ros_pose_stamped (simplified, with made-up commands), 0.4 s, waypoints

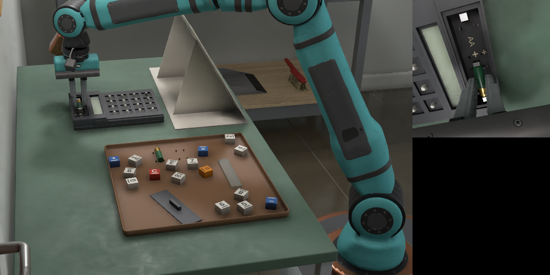R 792 -314 33, 0 1 -100, 100 3 0, 14. Base. Camera 821 1364 791, -19 -86 -46, -98 21 2
pose: {position: {x: 0.7924, y: -0.3136, z: 0.0326}, orientation: {x: -0.695, y: -0.719, z: -0.003, w: 0.001}}
gripper: {position: 0.0139}
base: {forward: 0.0000, left: 0.0000, turn_left: 0.000}

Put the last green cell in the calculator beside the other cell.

pose: {position: {x: 0.7931, y: -0.3134, z: 0.0479}, orientation: {x: -0.695, y: -0.719, z: -0.004, w: 0.000}}
